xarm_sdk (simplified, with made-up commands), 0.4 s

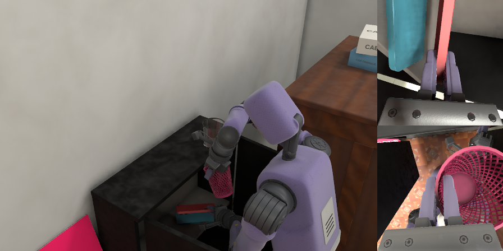R 339 51 811, 34 -1 -94, 1 -100 1, 7. L 425 -96 499, 88 -34 -34, 26 -28 93, 8. Camera -188 870 1584, 51 -69 -52, -80 -59 -1
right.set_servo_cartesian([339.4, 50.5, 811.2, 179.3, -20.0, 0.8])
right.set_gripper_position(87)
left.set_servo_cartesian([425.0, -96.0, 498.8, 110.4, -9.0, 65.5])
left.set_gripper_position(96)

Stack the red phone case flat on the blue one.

right.set_servo_cartesian([339.6, 50.5, 811.1, 179.2, -20.0, 0.8])
right.set_gripper_position(59)
left.set_servo_cartesian([426.7, -98.6, 488.4, 110.3, -9.0, 65.5])
left.set_gripper_position(0)
